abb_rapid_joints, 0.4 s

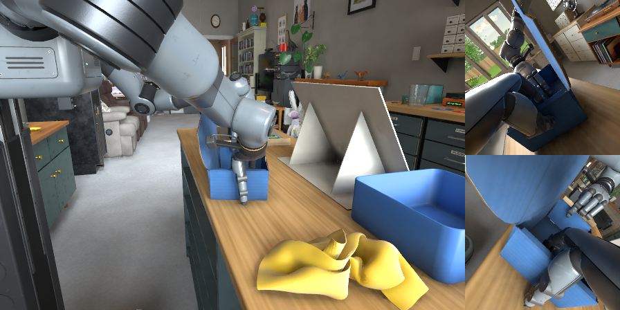R joints 43 69 -73 120 81 -34 -28, 446 -112 816, 2 3 -100, 17 98 3, 88, tips 16 -3 124, 28 98 125, 6 105 124, -17 95 121. L joints 27 30 -24 91 95 -87 -73, 492 65 862, -11 -34 -93, 29 89 -36, 3, tips 23 -29 124, 24 -54 121, 6 -44 75, -13 -40 67. Torso joints 676. Base. Camera 249 -754 1096, 25 93 -27, 96 -27 -1
T_ROB_R: MoveAbsJ [43.3,68.8,-72.9,119.8,81.1,-33.9,-28.4], vmax, fine, tool0;
T_ROB_R: g_MoveTo 88.2;
T_ROB_R: Set_thumb [16.4,-3.2,124.3];
T_ROB_R: Set_index [28.2,97.7,125.4];
T_ROB_R: Set_middle [5.6,105.3,123.6];
T_ROB_R: Set_ring [-16.9,95.2,121.2];
T_ROB_L: MoveAbsJ [26.5,30.0,-23.7,91.1,94.8,-86.9,-73.3], vmax, fine, tool0;
T_ROB_L: g_MoveTo 3.0;
T_ROB_L: Set_thumb [23.1,-29.4,123.6];
T_ROB_L: Set_index [24.2,-53.7,120.7];
T_ROB_L: Set_middle [5.6,-44.1,75.3];
T_ROB_L: Set_ring [-13.1,-40.4,66.8];
Set_torso [676.0];
Set_base [0.0,0.0,0.0];

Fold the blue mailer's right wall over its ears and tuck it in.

T_ROB_R: MoveAbsJ [43.4,67.9,-73.7,119.0,79.7,-34.8,-27.3], vmax, fine, tool0;
T_ROB_R: g_MoveTo 73.4;
T_ROB_R: Set_thumb [16.9,2.0,125.3];
T_ROB_R: Set_index [28.3,95.8,125.8];
T_ROB_R: Set_middle [5.6,100.9,125.0];
T_ROB_R: Set_ring [-17.3,94.9,121.2];
T_ROB_L: MoveAbsJ [26.5,29.5,-24.2,90.2,94.6,-86.7,-73.9], vmax, fine, tool0;
T_ROB_L: g_MoveTo 0.4;
T_ROB_L: Set_thumb [23.1,-25.9,125.5];
T_ROB_L: Set_index [23.2,-38.7,112.8];
T_ROB_L: Set_middle [5.6,-44.0,75.3];
T_ROB_L: Set_ring [-13.1,-40.3,66.8];
Set_torso [675.0];
